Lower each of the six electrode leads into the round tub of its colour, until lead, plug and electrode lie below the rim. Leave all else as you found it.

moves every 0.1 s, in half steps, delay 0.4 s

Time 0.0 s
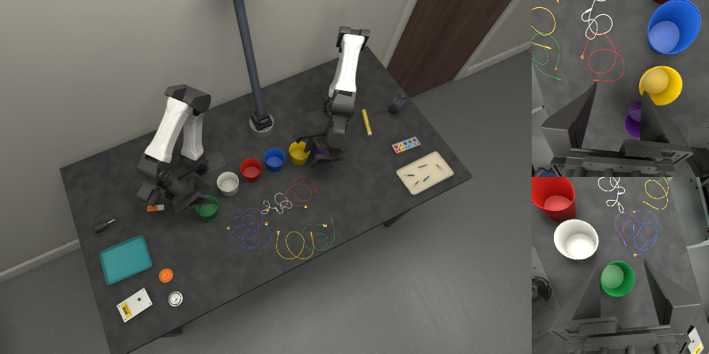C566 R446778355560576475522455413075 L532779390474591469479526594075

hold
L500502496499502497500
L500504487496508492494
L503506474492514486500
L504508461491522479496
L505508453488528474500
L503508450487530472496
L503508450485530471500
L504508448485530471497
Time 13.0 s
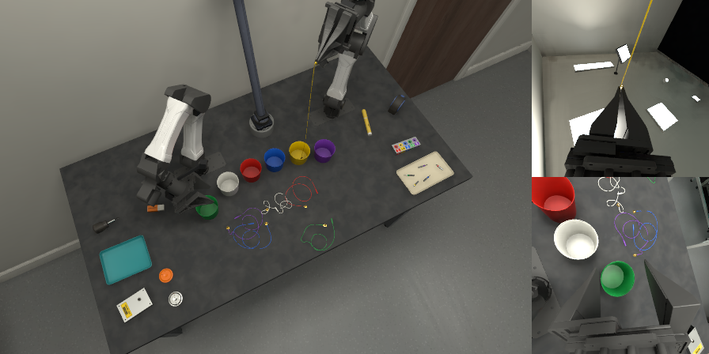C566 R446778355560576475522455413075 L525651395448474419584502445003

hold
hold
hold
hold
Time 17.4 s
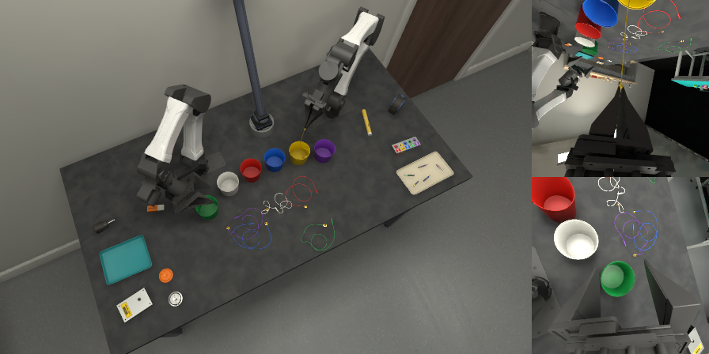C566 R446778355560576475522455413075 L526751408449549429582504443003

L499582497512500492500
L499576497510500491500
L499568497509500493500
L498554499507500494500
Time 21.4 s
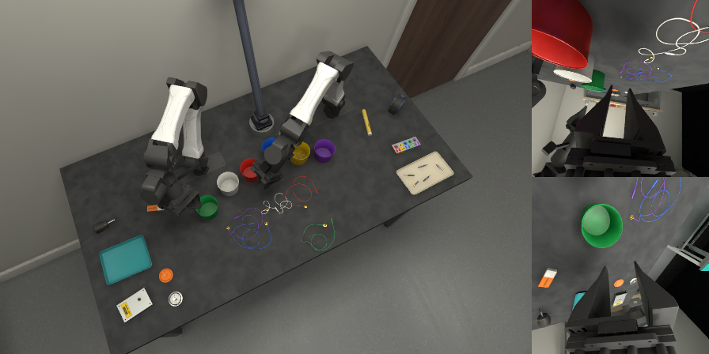C566 R435772343522587455581458459044 L487784366441566454563502423026

R480488478476478532496 L463516463
R479488477476478532500 L479510482501504498500
R479488477477478532496 L492504493501502498500
R480488480478480530500 L498502499
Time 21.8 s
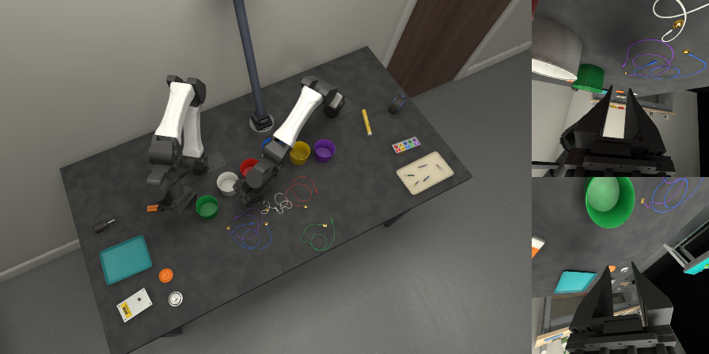C566 R431770339512583445593471476036 L472788351437566460556502417026

R482488480479480528500
R485490484484484522500
R490494488490490516500
R494496493495496509500
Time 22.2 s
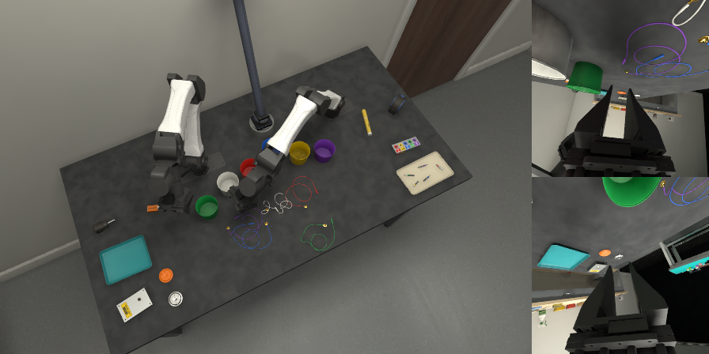C566 R428767335504575435599488493028 L469789348437567461554502416026

R496498499496498505497
R498500499499498502497
hold
hold
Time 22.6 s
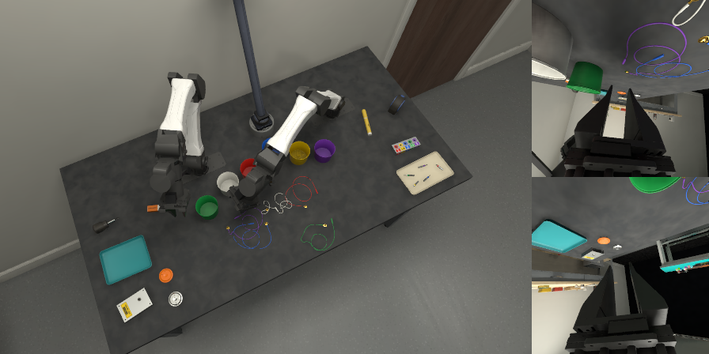C566 R425766333501570428600501502028 L469789348437567461554502416026

hold
hold
hold
hold
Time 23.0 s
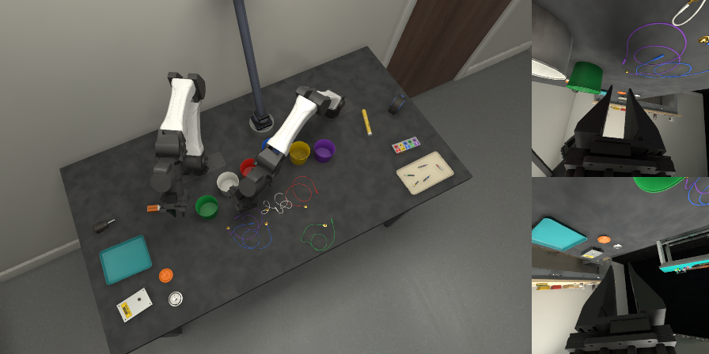C566 R425766332501569428600502503025 L469789348437567461554502416026

hold
hold
hold
hold
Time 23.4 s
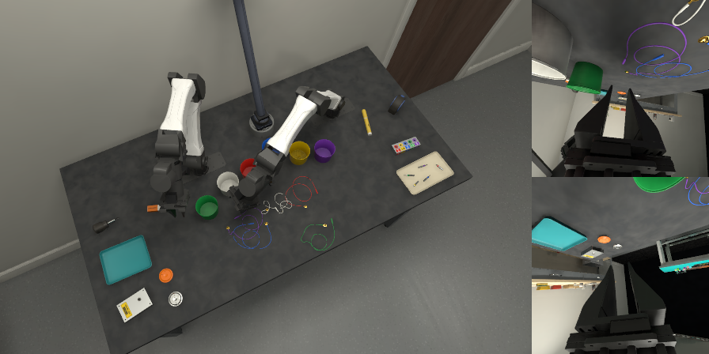C566 R425766332501569428600502503025 L469789348437567461554502416026

hold
hold
L494514498501502498500
L489528494501502496500
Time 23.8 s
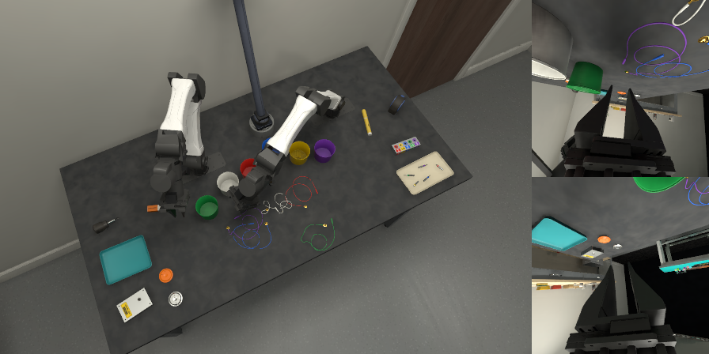C566 R425766332501569428600502503025 L469789348437567461554502416026

L483544489504500495500
L481552489504500495500
L483554489
L489548494501500496500
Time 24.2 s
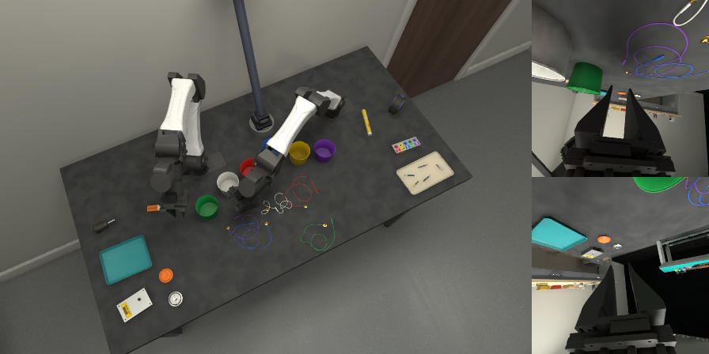C566 R425766332501569428600502503025 L468791347437567462553502415026

L492540497
L498532499
L500520500
L499512502
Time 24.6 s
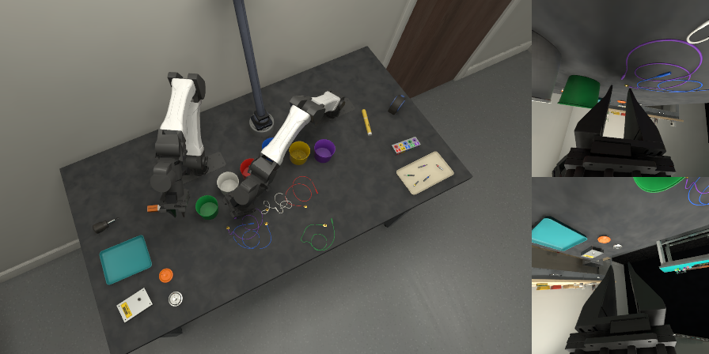C566 R425766332501569428600502503025 L465800345438570463553502415026

L500512500500500500474
hold
hold
hold
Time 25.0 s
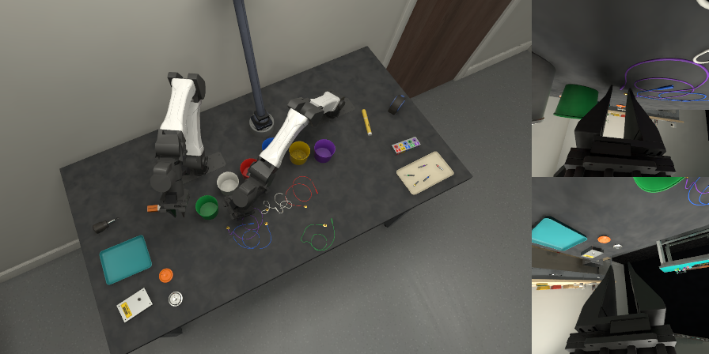C566 R425766332501569428600502503025 L464804345439570463553502415026

hold
hold
hold
hold
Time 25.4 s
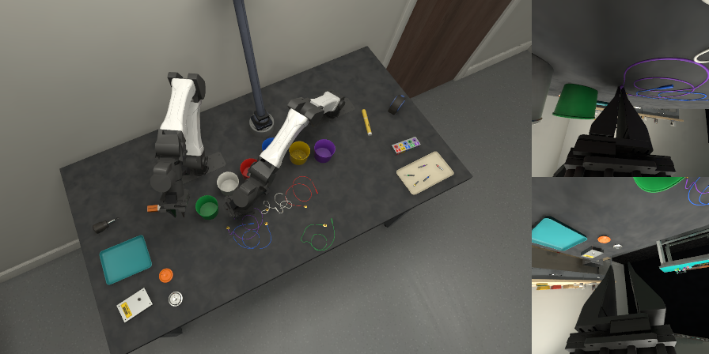C566 R425766332501569428600502503025 L464804345438569462553501415003

L502496505503496499500
L502476505502492501500
L504442506500486504500
L505412504497480508500
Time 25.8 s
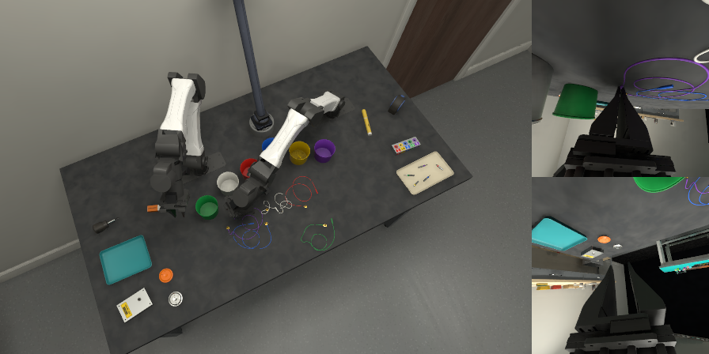C566 R425766332501569428600502503025 L464804345438569462553501415003

L507390505495476509500
L510380508495474509500
L512378509495474509500
L513376511493476508500
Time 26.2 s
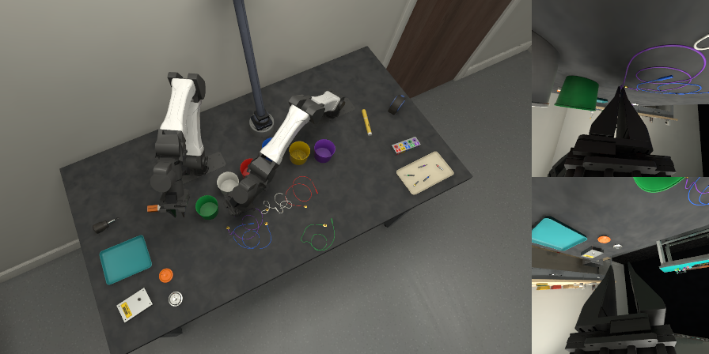C566 R425766332501569428600502503025 L465797345440568459558503419003

L512376513492480510500
L512374515490486511500
L512376515488492510500
L513374516485496512500
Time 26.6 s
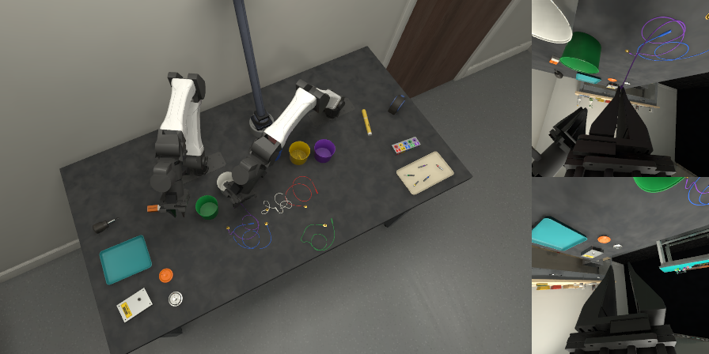C566 R425766332501569428600502503025 L466775347444563447571503429003

L517374517484498515500
L519374518480500518500
L518372521478500520500
L518372521475500523500
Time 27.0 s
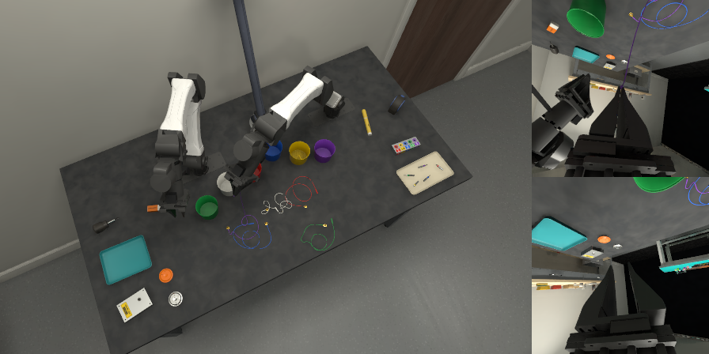C566 R425766332501569428600502503025 L468752349444555438576503435003

L519370518472500524500
L517370517469500527500
L515374516469500527500
L513376516469500527500
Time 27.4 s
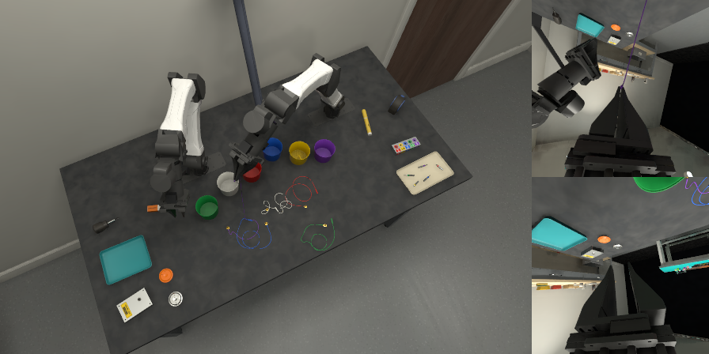C566 R425766332501569428600502503025 L472728352439540432576503435003

L512376513466500528500
L510376512466502528500
L508374512468502529500
L507374509468500529500
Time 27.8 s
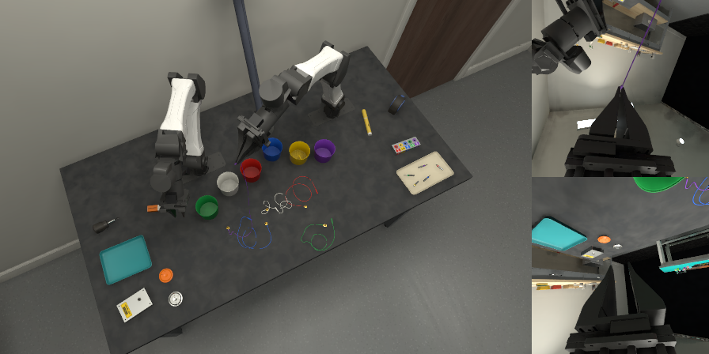C566 R425766332501569428600502503025 L475705355435516426575503434003

L514376514466498528500
L525386520469496527500
L533396525475494523500
L540402530479494518500
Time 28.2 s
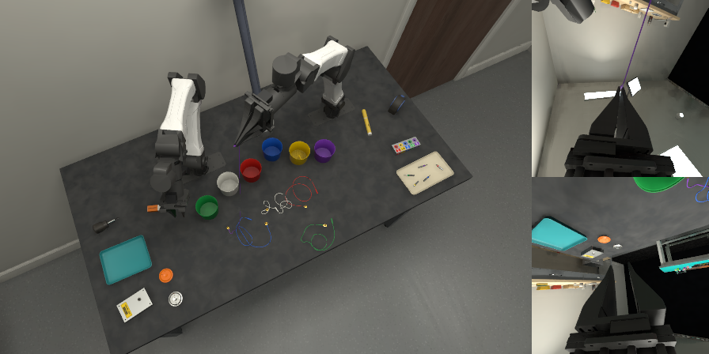C566 R425766332501569428600502503025 L477682357434488426575502434003

L546412536484492513500
L553426541488490510500
L564446545494488504500
L574458553500486500500
